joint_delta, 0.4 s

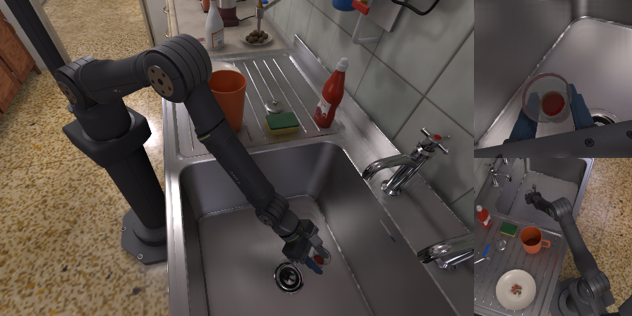R joints -6 72 67 1 -9 1, 817 77 97, 76 7 -64, 7 -100 -2, 39. Camera 749 -236 802, -38 52 -77, 80 60 1

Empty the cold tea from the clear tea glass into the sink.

R500504510492453762461
